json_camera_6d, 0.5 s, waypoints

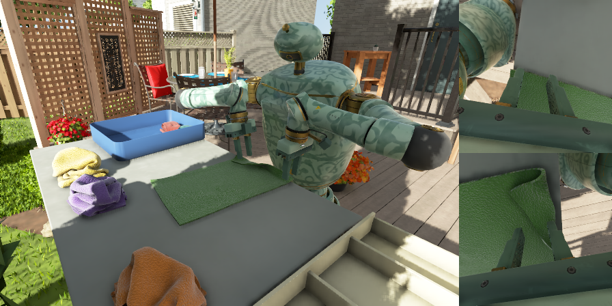R 55 4 968, 17 97 19, 78 -25 58, 35. L 189 63 822, -3 87 48, -78 28 -56, 35. Base. Camera 1232, 1 -92 -39
{"right": {"position": [0.055, 0.004, 0.968], "rotation": [-0.608, -0.055, 0.792, 0.776, -0.248, 0.579], "gripper": 0.035}, "left": {"position": [0.189, 0.063, 0.822], "rotation": [0.629, 0.393, -0.671, -0.777, 0.285, -0.561], "gripper": 0.035}, "base": [0.000, 0.000, 0.000]}

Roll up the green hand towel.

{"right": {"position": [0.054, -0.022, 0.957], "rotation": [-0.621, -0.159, 0.767, 0.777, -0.252, 0.577], "gripper": 0.040}, "left": {"position": [0.189, 0.038, 0.809], "rotation": [0.632, 0.332, -0.700, -0.775, 0.293, -0.561], "gripper": 0.040}, "base": [0.000, 0.000, 0.000]}
